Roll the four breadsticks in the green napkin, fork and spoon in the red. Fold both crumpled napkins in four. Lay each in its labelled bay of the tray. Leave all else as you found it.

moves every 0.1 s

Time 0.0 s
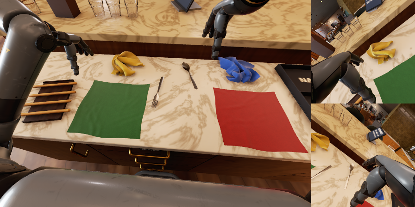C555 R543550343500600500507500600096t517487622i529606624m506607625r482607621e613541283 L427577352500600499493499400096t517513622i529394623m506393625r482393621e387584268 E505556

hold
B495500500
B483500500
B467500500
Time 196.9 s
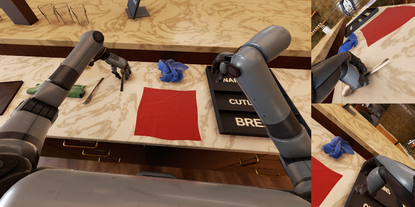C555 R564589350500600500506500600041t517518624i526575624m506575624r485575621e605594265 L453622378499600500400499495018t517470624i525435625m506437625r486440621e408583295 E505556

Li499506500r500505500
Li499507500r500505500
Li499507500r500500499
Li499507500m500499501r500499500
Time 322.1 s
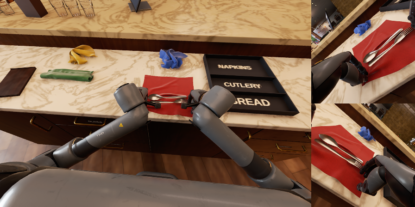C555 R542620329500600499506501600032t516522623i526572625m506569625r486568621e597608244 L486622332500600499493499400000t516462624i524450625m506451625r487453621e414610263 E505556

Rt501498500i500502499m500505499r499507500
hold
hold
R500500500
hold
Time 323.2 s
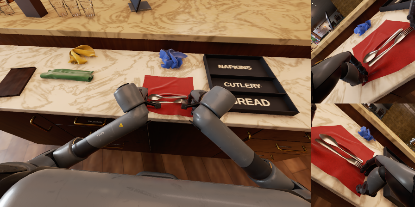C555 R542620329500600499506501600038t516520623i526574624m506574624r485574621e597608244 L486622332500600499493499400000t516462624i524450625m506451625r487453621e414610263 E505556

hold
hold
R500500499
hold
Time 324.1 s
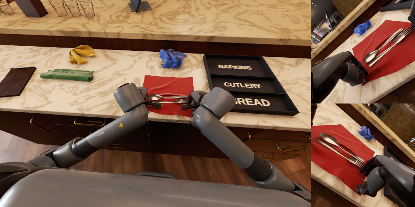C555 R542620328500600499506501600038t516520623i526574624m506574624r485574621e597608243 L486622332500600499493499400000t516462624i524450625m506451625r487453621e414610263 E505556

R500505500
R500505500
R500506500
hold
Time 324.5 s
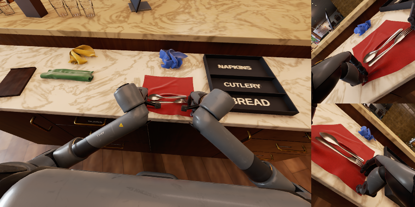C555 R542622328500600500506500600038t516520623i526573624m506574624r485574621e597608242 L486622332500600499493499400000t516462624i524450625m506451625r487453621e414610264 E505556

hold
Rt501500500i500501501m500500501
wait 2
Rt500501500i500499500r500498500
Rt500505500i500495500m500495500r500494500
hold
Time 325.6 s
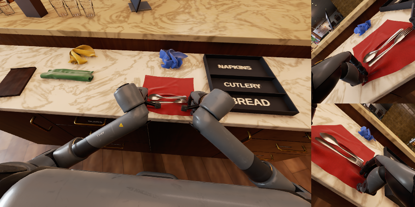C555 R542621329500600500506500600024t517525624i525567625m506565624r486564621e597608242 L486622332500600499493499400000t516462624i524450625m506451625r487453621e414610263 E505556

Rt500504500i499494500m500495500r501494500
Rt500504500i499493499m500495500r501494500
Rt500504500i499493499m500495500r501494500
Rt500505500i499493499m500495500r501494499
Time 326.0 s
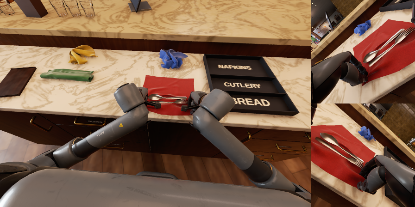C555 R542621328500600500506500600014t516529624i525560624m506559624r487556621e597608242 L486622332500600499493499400000t516462624i524450625m506451625r487453621e414610264 E505556

R500506500t500505500m500495500r501494499
Rt500505500i500496500m500495500r501494500
Rt501506500i500496500m500495500
Rt501501500i500496500m500495500r500496500
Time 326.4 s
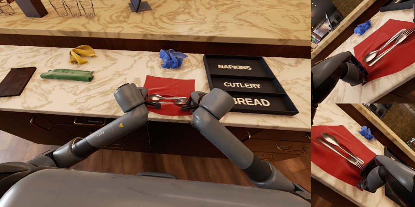C555 R542621328500600499506501600006t516531624i524555625m506553625r487550621e597608243 L486622332500600499493499400000t516462624i524450625m506451625r487453621e414610264 E505556

Ri500495500m500495500
Ri500495500m500495500
Ri500495500
Rt501510498i500496499m500498499
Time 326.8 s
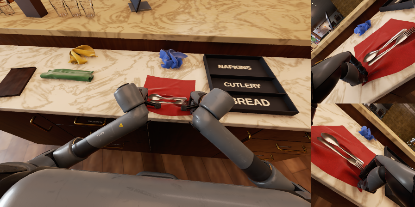C555 R542621328500600499506501600002t516530624i524549625m506548625r487548621e597608243 L486622332500600499493499400000t516462624i524450625m506451625r487453621e414610264 E505556

Rt502522494i499491496m500496498
Rt504532488i499487494m500493496
Rt504532487i499486493m500492496
hold
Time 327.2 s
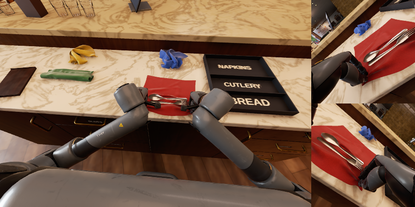C555 R542621328500600499506501600000t515534624i523547624m506548624r487548621e597608243 L486622332500600499493499400000t516462624i524450625m506451625r487453621e414610264 E505556

Rm500491495
hold
Ri499485493
R501505501 L500500501
R502503501
R502500502t505530487 L500498502
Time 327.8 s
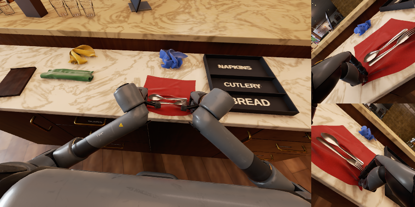C555 R542621328500600499506501600000t515535624i523547624m506548624r487548621e597608242 L486622332500600499493499400000t516462624i524450625m506451625r487453621e414610263 E505556

R502497503 L500496502
R501494503 L500494502
R501492503 L499494502501499500500
R501492503 L499494502
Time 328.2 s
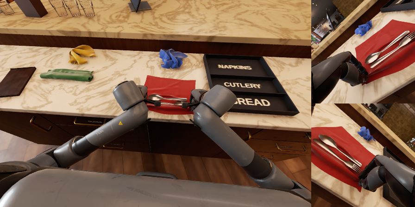C555 R543619329500600499506501600000t515535624i524547624m506548625r487548621e597608244 L485619332500600499494499400000t516462624i524450625m506451625r487453621e414610264 E505556

R501493504 L500495503
R502494506 L500495504
R502494507 L500495505
R502495507 L499496505
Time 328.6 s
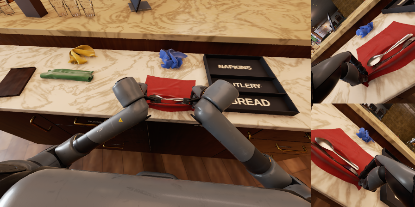C555 R543616332500600499506501600000t515535624i524547624m506548625r487548621e596608247 L485617334500600499494499400000t516462624i524450625m506451625r487453621e415610266 E505556

R502496508 L499497505
R502497509 L499497506
R502498509 L500498507
R502499508 L500499507
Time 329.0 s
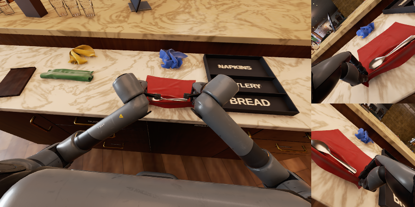C555 R544615336500600499506501600000t515535624i524547624m506548625r487548621e596607250 L485616337500600499494499400000t516462624i524449625m506451625r487453621e416610268 E505556

R502500508 L499499508
R502501508 L499500508
R502501509 L499501508
R502501509 L499501509
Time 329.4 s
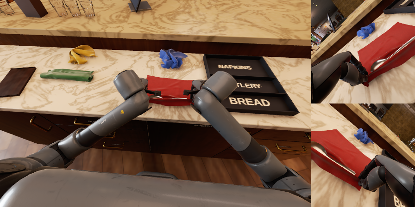C555 R544615339500600499506501600000t515535624i524547624m506548625r487548621e595607253 L485616340500600499494499400000t516462624i524449625m506451625r487453621e417609270 E505556

R502501509 L499500510
R502502509 L499500509
R502502509 L499501508
R502502508 L500502508
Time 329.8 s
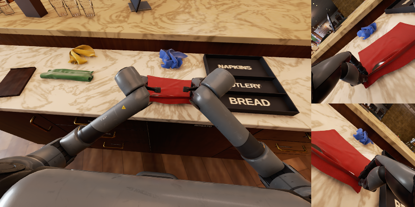C555 R544616343500600499506501600000t515535624i524547624m506548625r487548621e594607255 L485617344500600499494499400000t516462624i524449625m506451625r487453621e418609272 E505556

R502503508 L500502508
R501503508 L499502507
R501504507 L499503507
R501503506 L499503506
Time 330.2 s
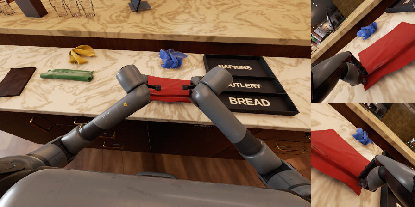C555 R544617346500600499506501600000t515535624i524547624m506548625r487548621e594607257 L486617347500600499494499400000t516462624i524449625m506451625r487453621e419608273 E505556

R502502504 L499502504
R502501502
hold
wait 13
R501500501t505528489i499487494m500493496r500501500 L499500501t504471487i499516493m500508495r500498500
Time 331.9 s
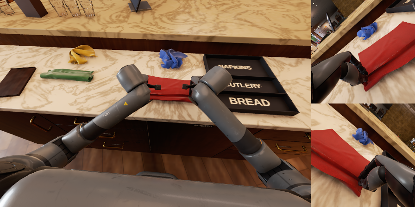C555 R544617347499600499506501600000t515535624i524547624m506548625r487548621e593606258 L486618348500600499494499400000t516462624i524449625m506451625r487453621e419608274 E505556

R501500502t503514495i500500499m500503499r499508501 L499500503t502486494i500502499m500498498r499493500
R502501503t502497499i501514501m500514500r499515501 L499500503t501505498i501489500m500486500r498483500
R502501503t501488500i502520501m500517500r498518500 L499500503t501514500i502484501m500483500r498481500
R501500503t501484501i502518501m500515500r499513500 L499500503t500517501i502483500m500486500
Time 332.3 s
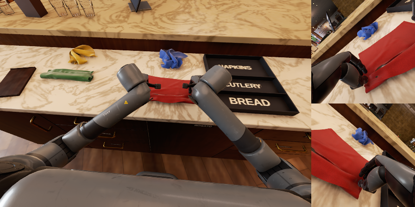C555 R545618349500600499506501600016t517531623i525563625m506563624r486564621e593606258 L485618349500600499494499400015t517469623i525438626m506437625r486435621e419608274 E505556

R500500502t500489501i501511500m500510500r499508499 L500500503t500512501i501489499m500491500r499493500
R500500502t500497500 L501500502t500504500i500496499
R500500503i500500499m500502500 L501500502m500498500
R500500503r500501500 L500500503
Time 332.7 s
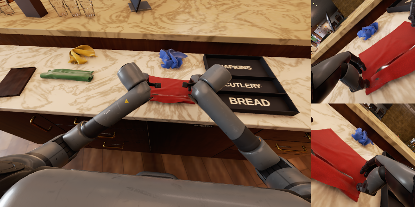C555 R545618350500600499506501600029t517524623i526569625m506569624r485569621e593606259 L486618350500600499494499400029t517476624i526431625m506431625r485431621e419608275 E505556

R500500502 L500500503
R500499501
hold
hold
R500500500
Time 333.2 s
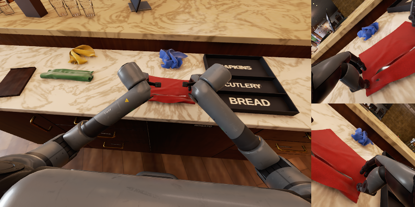C555 R545617350500600499506501600028t517525623i526569624m506569624r485569621e593606260 L486618351500600499494499400029t517476624i526431625m506431625r485431621e419608276 E505556

L500499500
R500496501 L500496500
R500493501 L500493501
R500491501 L500492501
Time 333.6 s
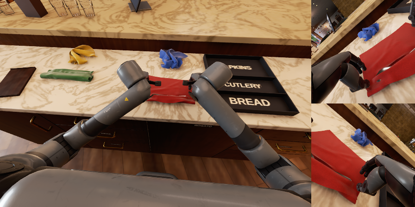C555 R545616351500600499506501600028t517525623i526569624m506569624r485569621e593606260 L486616351500600499494499400029t517476624i526431625m506431625r485431621e420607276 E505556

R500491500 L500492500
R500491500 L500492500
R500492500 L500492501
R500495501
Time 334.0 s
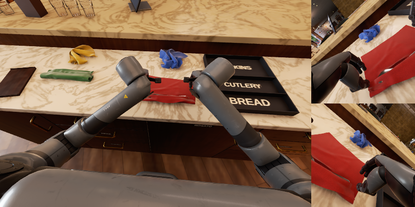C555 R545612351500600499506501600028t517525623i526569624m506569624r485569621e593605262 L486613351500600499494499400029t517476624i526431625m506431625r485431621e420607278 E505556

hold
R500500500
hold
L500499499
R498499497500499500500 L501499497499501500500
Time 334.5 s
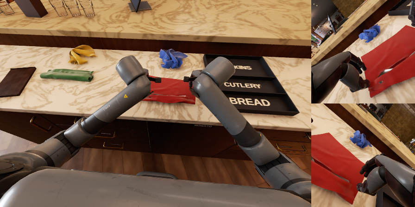C555 R545612351500600499506501600028t517525623i526569624m506569624r485569621e593605263 L486613351500600499494499400029t517476624i526431625m506431625r485431621e421607278 E505556

R496499495500498500500 L502500495499502500500
R494500492499497500500e503498499 L504500492499503500500
R492500490498496500500 L505500489498504501500
R490500488498495500500 L507500488498505501500
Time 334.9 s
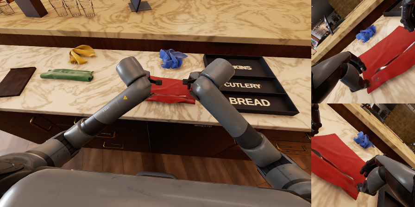C555 R543612348500600498502502600028t517525623i526569624m506569624r485569621e593605262 L487613348500600497490497401029t517476624i526431625m506431625r485431621e421607278 E505556

R489501488497495500500 L508501488497505500500
R488501488496495499500 L509501487497505500500e500499502
R488501489496494500500 L509501488497506501500
R488501489496494500500 L508501489496506501500
